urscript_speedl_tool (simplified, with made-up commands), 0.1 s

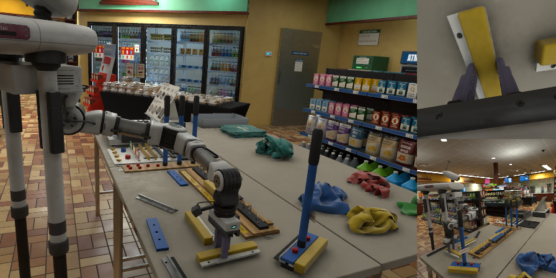R 74 555 884, -1 100 0, -44 0 90, 31. Base. Camera 583, 2 24 97, 100 -6 0

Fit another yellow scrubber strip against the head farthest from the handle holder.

speedl(in_tool([0.001, 0.000, -0.095, 0.00, 0.00, 0.00]), a=5)
rq_move(255)
set_base([0.000, 0.000, 0.00])
